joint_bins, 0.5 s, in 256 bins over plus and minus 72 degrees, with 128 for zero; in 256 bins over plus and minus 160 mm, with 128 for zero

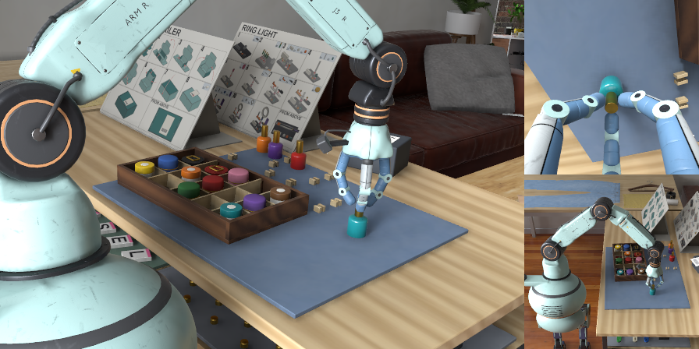R joints 99 44 89 14 50 -63, -120 -562 77, 0 -1 -100, 70 -71 1, 19, tips 0 -17 147, 15 9 147, -15 9 147. Torso joints 188. Base. Camera -789 271 518, 70 -62 -36, -64 -76 6

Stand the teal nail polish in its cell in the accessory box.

128 129 128 128 127 128 0 128 139 122 114 120 120 142 119 120 128 128 128 128
